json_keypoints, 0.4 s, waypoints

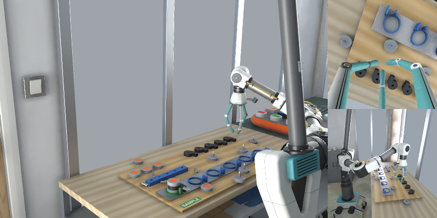R 661 -416 110, 0 0 -100, 1 100 0, 23, tips 0 -18 199, 16 9 200, -15 9 200. Base. Camera -555 967 742, 77 -58 -28, -60 -80 1
{"arm": {"points": [660.8, -415.9, 229.9, 660.5, -437.0, 109.9, 660.7, -394.2, 110.0], "thumb": [0.0, -17.8, 199.5], "index": [15.5, 8.8, 199.8], "middle": [-15.5, 8.8, 199.8]}, "base": [0.0, 0.0, 0.000]}

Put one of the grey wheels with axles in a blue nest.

{"arm": {"points": [673.6, -535.7, 216.3, 673.3, -556.8, 96.2, 673.6, -514.0, 96.3], "thumb": [0.0, -17.8, 199.6], "index": [15.8, 9.5, 199.7], "middle": [-15.8, 9.5, 199.7]}, "base": [0.0, -0.1, 0.000]}
